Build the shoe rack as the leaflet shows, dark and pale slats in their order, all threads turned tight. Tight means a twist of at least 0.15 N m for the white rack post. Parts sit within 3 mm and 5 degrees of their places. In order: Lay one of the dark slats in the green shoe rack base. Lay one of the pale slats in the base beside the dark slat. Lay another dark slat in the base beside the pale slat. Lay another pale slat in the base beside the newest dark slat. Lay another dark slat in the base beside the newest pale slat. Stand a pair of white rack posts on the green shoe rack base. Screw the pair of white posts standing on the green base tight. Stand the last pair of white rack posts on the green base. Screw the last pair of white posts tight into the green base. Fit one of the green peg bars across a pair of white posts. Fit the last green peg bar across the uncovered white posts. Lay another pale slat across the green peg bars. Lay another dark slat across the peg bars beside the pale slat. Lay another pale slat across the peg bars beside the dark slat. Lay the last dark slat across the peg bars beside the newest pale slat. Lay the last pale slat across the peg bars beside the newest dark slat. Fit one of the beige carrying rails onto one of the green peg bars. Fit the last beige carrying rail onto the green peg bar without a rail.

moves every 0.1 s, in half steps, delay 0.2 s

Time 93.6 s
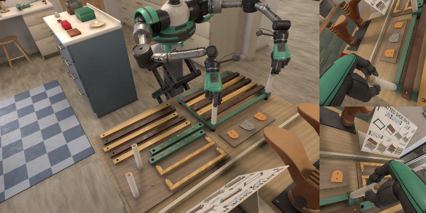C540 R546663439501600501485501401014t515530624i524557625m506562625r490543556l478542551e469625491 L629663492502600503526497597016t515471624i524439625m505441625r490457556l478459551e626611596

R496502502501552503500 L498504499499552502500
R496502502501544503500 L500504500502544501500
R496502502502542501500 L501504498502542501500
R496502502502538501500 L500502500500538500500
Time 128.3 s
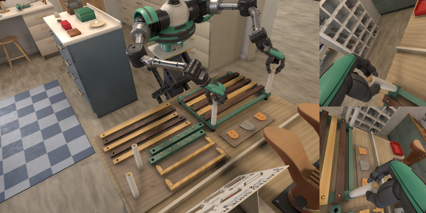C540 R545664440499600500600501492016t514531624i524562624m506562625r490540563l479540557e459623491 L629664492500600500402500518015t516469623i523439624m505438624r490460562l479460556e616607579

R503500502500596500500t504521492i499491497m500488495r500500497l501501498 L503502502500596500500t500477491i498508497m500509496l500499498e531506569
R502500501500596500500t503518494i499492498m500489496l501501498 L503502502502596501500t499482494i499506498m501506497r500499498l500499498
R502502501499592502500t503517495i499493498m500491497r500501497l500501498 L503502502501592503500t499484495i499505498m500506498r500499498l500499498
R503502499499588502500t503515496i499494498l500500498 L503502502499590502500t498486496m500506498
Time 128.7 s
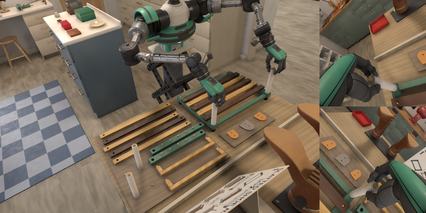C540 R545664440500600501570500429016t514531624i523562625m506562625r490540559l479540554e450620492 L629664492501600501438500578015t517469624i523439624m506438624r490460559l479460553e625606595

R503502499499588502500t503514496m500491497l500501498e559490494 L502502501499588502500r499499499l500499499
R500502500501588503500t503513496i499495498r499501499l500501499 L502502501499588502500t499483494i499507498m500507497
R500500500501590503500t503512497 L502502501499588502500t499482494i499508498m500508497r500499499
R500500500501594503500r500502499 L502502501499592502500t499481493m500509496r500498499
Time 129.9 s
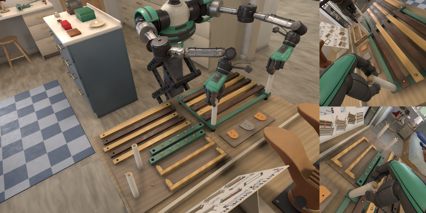C540 R545664440500600500423501436016t516531624i524563624m506562625r490543556l478542551e489619495 L629664493500600500583500556016t516469624i523438624m506437624r490457556l478458551e615617578

R500500500500470500500t500508498i499496499m500496498e467494488 L502500501500472500500t499491497i499504499m500505498
R502498501500440500500t500499500i500499500m500499500 L502500501500442500500t500499500i500501500m500501500
R501498503500426500500i500501500m500501500 L501500503500426500500t500501500i500499500m500499500e549494588
R501500503500418500500t500498500i500501500m500501500 L502500501500416500500t501501500i500498500m500499500
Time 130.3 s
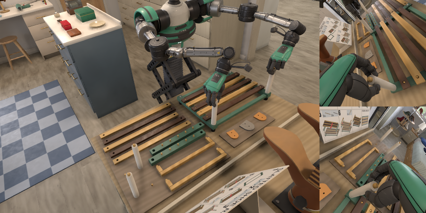C540 R545664440500600500433500426017t516530624i523563625m506562625r490543556l478542551e486619494 L629664493501600500575500567017t515469624i524438625m506437624r490457556l478458551e617617581

R502500501501410498500t500498500i500502500m500502500e410496488 L502502501500408500500t501502500i500498500m500498500
R500500500501410498500t500497500i500502500m500502500 L500500500497408501500t501502500i500498500m500498500
R499498502501412498500t500495500i500505500m500506500r500500503l500499501 L497498501497412501500t500505500i500495500m500496500r500502504l501502502
R499500502501414498500t499496500i500504500m500507499r500499504l500498505 L497500501500412500500i500495500m500496500r500501503l500501503
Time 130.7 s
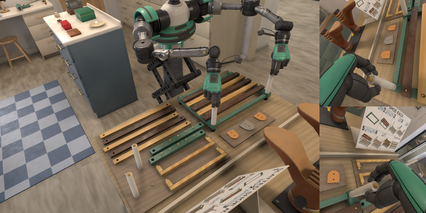C540 R546664440500600500490500400022t516528624i524565625m506565625r490543556l478542551e468618491 L629664492501600501521499598022t516471624i524435625m506435625r490457556l478458551e626614597

R500498500501414498500m500505500r500498507l500499504 L498500499500412500500t499503500r500502507l500502506e497486493
R498500499501412498500m500501500l500499502 L501500498498410499500
R498500499501410498500r499500503l500500502 L501500498499406497500t499501500r500500504l500500503
R497498498501408498500r500500502e490504501 L501498498501404498500r500500502l501500502
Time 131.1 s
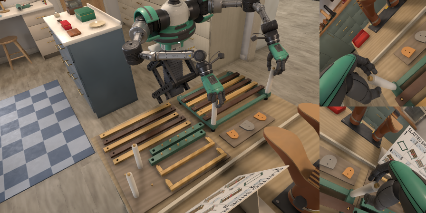C540 R546664440499600500553500415032t515524624i524570625m506572625r490541562l478540555e454619491 L629664493500600500457499590030t516476624i524430625m506430625r490459562l478460556e627609601

R497498498501406498500r500500502 L498498499500404500500r500500502
R499498497501404498500l501500502 L500498500501404498500e462496424
R501500498501402498500r500499501 L500500500501402498500l500500501
R500500500501406498500r500499501 L500500500501404498500r500500501e443496416
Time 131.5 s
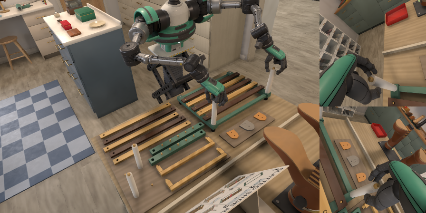C540 R545664440499600500595501469032t515524624i524570625m506571625r490541565l478540557e451621492 L629664492500600499409500541031t515476624i524430625m506430625r490459565l479461559e623608590

R500500500500416500500l500499501 L497500501503416499500
R500496500500426500500 L497496501502426501500
R499498502500442500500 L496500502500442500500
R501498503500470500500 L496500502500470500500
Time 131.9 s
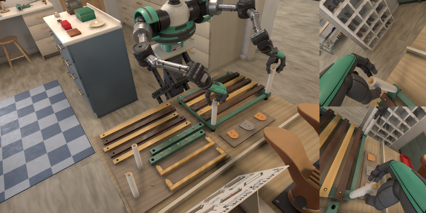C540 R545664440500600500594500534032t515524624i524570625m506571625r490540566l479539559e467622491 L629664492500600500403500477031t515476624i524429625m506430625r490459566l478461560e611607574

hold
hold
hold
hold
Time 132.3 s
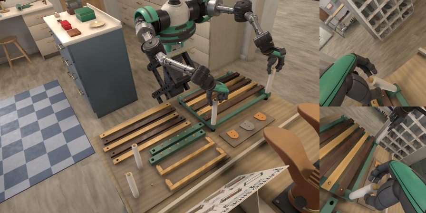C540 R546664440500600501586499552032t515524624i524570625m506571625r490540566l478539559e480619492 L629664492500600500409500458031t515476624i524429625m506430625r490459566l478461560e605610567

Rt500502500i500499500m500498500 L503502499t500499500i500501500m500501500
R499500497t500505500i500496500m500496500 Lt500496500i500507500m500504500
Rm500496500 L502500501i500504501m500504501
R500498500498502499500t500504500i500496500m500496500 Li500504500m500504500
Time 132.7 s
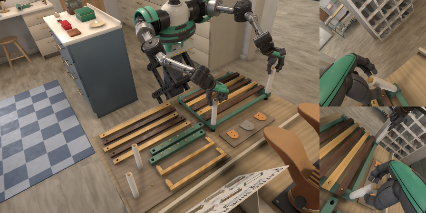C540 R545664440500600501586500551030t515525624i524569625m506570625r490540566l478539559e480619492 L629664492500600500409500458030t515476624i524430625m506431625r490459566l478461560e605610567

R499498502t500499500i500496500m500496500 L502498501500502500500t500497500i500504500m500504500
R499500502500506500500i500496500m500496500 L500498500500506500500t500498500i500503500m500501500
R500500500499528502500t500504499i499500500m500499500 L500500500500528500500t501486497i499507498m500506498r500500498l501500498
R500500500499552502500t501517495i499495498m500494497r500501498l501500499e414514488 L502500501500554500500t503474491i498512496m500511495r500500497e542482545
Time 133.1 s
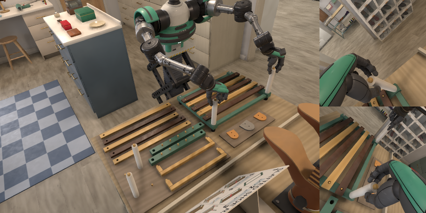C540 R545664440500600500586500550022t515527624i524564625m506564625r490540566l478539559e479620492 L629664492500600500409500459021t515473624i524437625m506436625r490459566l478461560e605610567

R499500502500568500500t503529490i498489496m500489495r500500497l501500497 L501500503500568500500t503474490i498512496m499511495r500500497l501500497
R501498503501582498500t504532487i498485494m500486493r500500497 L502500504502582501500t502473490i498512496m499512495r500500497
R503498502500594500500t504529488r500500497l501500497 L503500502502594501500t501476491r500500497l500500498e553490579
R503500502498598499500t504528489i498486495m499486494r500500497 L503500502499598502500t500478492i498511496m500510496r500500497l500500498
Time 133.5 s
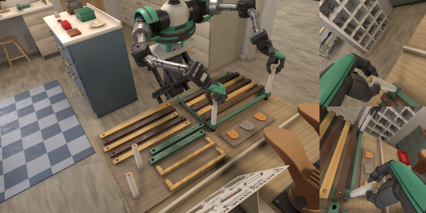C540 R545664440499600500599501512016t515532623i523563625m506563624r490540564l479539557e464622491 L629664492500600500400500499015t517469623i524439625m506438624r490460563l479461557e613607575

R503500502498596499500t504525490i498488496m499487495r500500497l500501498e459478504 L502500504499596502500t499481493i498509497m501508497r500500497l500500498
R503500499500594500500t504523491m499488495r500500497l500500498 L502500504499596502500t498483494i499508497m501507497l500499498
R503500499500596500500t504520493i499490497m500490496l500500498 L502502501501596503500t497485496i499507498m500506498r500499497l500499498
R503500499498594499500t503518494i499491497m500491496r500501497l500501498 L502502501499592502500t497487496l500499498e517512547
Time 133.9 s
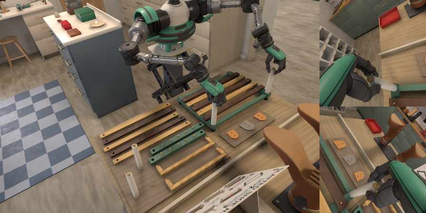C540 R545664440499600500583500444015t515532624i523562624m506563625r490540560l479540554e451620492 L629664492500600500424500565015t517469624i524439625m506438625r490460560l479460554e623606591

R503500499499590502500t503517494 L502500501499588502500i498506498m500506498l500499498
R501500498499588502500t503516495i498492498m500492497l500501499 L503500502500588500500t498488496r499499499
R501500498499588502500r499501499l500501499e567494497 L503502502499588502500t497489497l500499499
R501500498499590502500 L503500502499588502500i499506498r500499499
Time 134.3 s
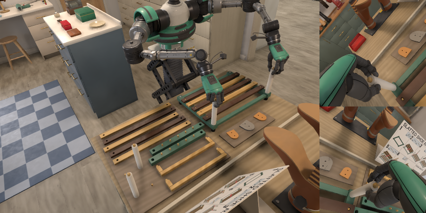C540 R545664440500600500529500404016t515532624i524562625m506563625r491541557l479540552e455618491 L629664492500600501481499598016t516469624i524439625m506438625r490459557l478459552e627609600

R500500500501592503500r499501499l500501499 L502500501501592503500t497487496i499507498r500499499
R500500500501592503500r500502499 L502500501501592503500r500499499
R500500500501586503500e592498518 L502500501499584502500
R499498502501578503500 L502498501500576500500
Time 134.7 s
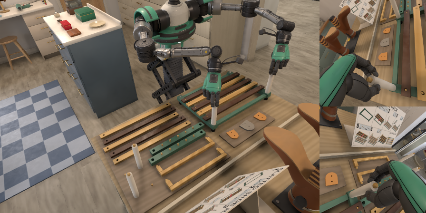C540 R546664440501600500464500407016t515531624i523563625m506563625r490542556l478542551e470618491 L629664492500600501546499589016t516469624i524439625m506437625r490458556l478458551e625615596

R499498502501560503500 L502498501500560500500t498489496i499506498
R499500502501530503500 L500498500502532501500
hold
Rt502515495i499493497m500493497
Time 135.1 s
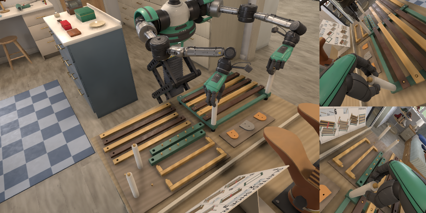C540 R546664440500600500424500435016t515531624i523563625m506563625r490543556l478542551e487618494 L629664493500600500583500556016t515469624i524439625m506437625r490457556l478458551e616617579

R499498502500500500500 Lt499486496i498506498m500508497
Li498507498
Rt502518494i499491497m499492496
R499498502500486500500t501510497i499495499m499495498 L502498501500486500500t499492498i500504499m500504499
R500498500500460500500t500501500i500499500m500499500 L502498501498458499500t500499500i500501500m500501500e544498563
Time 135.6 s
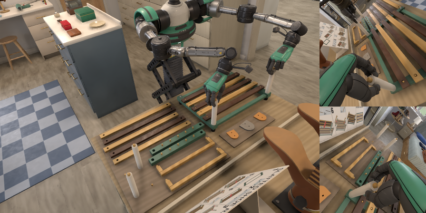C540 R546664440500600500423500436016t516531624i524563625m507563625r490543556l478542551e489618495 L629664493500600501583500555016t515470624i523439625m506437625r490457556l478458551e614617577

R500498500500438500500t500499500i500501500m501501500 L501498503498436499500t500501500i500499500m500499500
R499498502500424500500t499499500i500502500m501502500 L501500503500422500500t500501500i500498500m500499500
R499500502500414500500t499498500i500502500m500502500e410496483 L500502500500412500500t500502499i500498499m500499499
R500500500501408498500t499498500i500502500m500503500 L501500498498408499500t500503499i500498499m500498499
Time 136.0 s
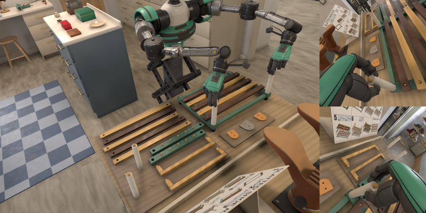C540 R545664440500600500449500414019t517529624i524564625m506564625r490543556l478542551e481617493 L629664493501600501560499580019t515471624i524438626m506435626r490457556l478458551e621616588

R500500500501410498500t499495500i500504500m500505500r500499502l500499501 L500500500497410501500t500505500i499494499m500495499r500501502l500501501e514464543
R499500502501414498500r500498506l501498506 L497500501497412501500t500504501i499493500m500495500r500502506l501502505
R499498502501414498500i500503500m500503500r500499504l500499504 L497500501498412499500r500500505l500501504e500478500
R500498500501412498500r500497504l500499503 L498500499500412500500i500499501m500499501r500501503l501501505
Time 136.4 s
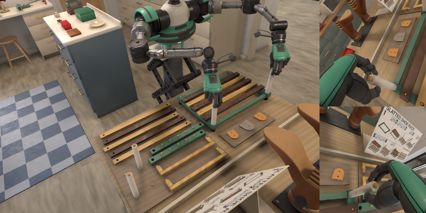C540 R545664440499600500513500401027t516526624i524568625m507568625r490542557l478541551e462617491 L629664493500600501498499600028t515475623i524432624m506431625r490458557l478459552e627612600

R501500498503410499500t500499500r500498504l500500502 L499498497500410500500r500500502l501501504
R499500497501408498500e479502503 L499498497499406497500r500500502
R499500497502408497500 L501500498499406497500r500500502l500500502
R499496497502410497500r500500502l500500502 L501498498501408498500r500500502
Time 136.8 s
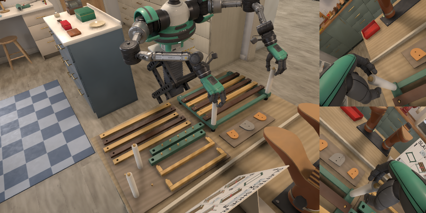C540 R545664440499600500572501430031t515524624i524570625m507570625r490539563l478540556e451619492 L629664492500600500437500578032t515476624i524430625m507429626r490459562l479461558e626608598

R500498500501408498500r500501502 L500500500500406500500r500500502l500500501
R500498500500404500500 L498500499500402500500e448502415
R500498500500408500500l501500501 L497500501503408499500r500501501
R500498500501420498500 L497498501503420499500r500501501e442506428
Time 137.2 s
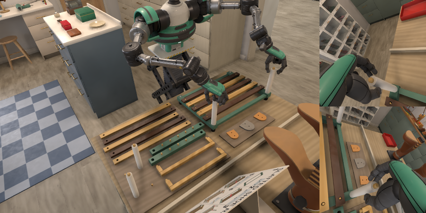C540 R545664440499600500600501491031t515524624i524570625m507570625r490540566l478540558e454621491 L629664492500600499402500519032t515476624i524430626m507429626r490459565l478461559e620607585

R500500500500430500500l501499501 L496500502502430501500
R500498500500450500500 L497498501500450500500
L497500501
R497498501499496502500
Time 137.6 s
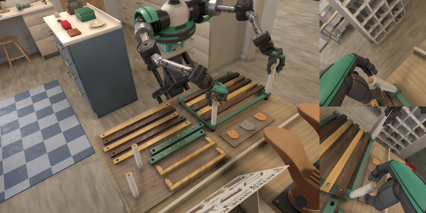C540 R545664440500600500588500547031t515524624i524570625m507570625r490540566l479539559e474620491 L629664492500600500407500463032t515476624i524430626m507429626r490460566l479461560e607609570

hold
hold
hold
R502500501t500503500i500498500m500497500 Lt500497500i500504500m500504500
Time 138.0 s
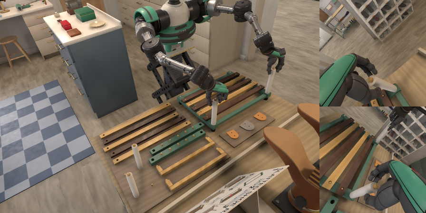C540 R545664440500600500586500551031t515524624i524570625m507570625r490540566l479539560e480619492 L629664492500600500409500458032t515476624i524430626m507429626r490460566l479461560e605610567

R503500502t500504500i500496500m500496500 L501500503t500495500i500505500m500506500
Rt500504500m500496500 Li500506500m500506500
Rt500504500i500496500m500496500 Lt500496500i500505500m500506500
Ri500496500m500496500 Lt500497499i500502499m500502499
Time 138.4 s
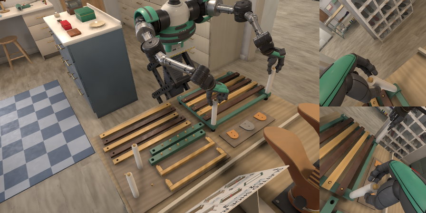C540 R545664440500600500586500551026t515526624i524567625m506567625r490540566l479539560e480619492 L629664492500600500409500459024t515473624i524434626m506434626r490460566l479461560e605610567

R502500501498506499500t500498500i500496500m500496500 L500500500500506500500t501487496i499505498m499505497r500500498l500500498
R502500501498530499500t500503499i499500500m500499500 L502500501500530500500t502479493i499509497m499509496r500500497l501500497
R500500500500556500500t501516495i499495498m499495497r500500498l500500498e410514488 L502498501502554501500t503476491i498511496m499511495r500500497
R499498502500572500500t503528490i498490496m499490495r500500497l500500497 L503498502502570501500t503474490i498512496m500511495r500500497l501499497e549480559
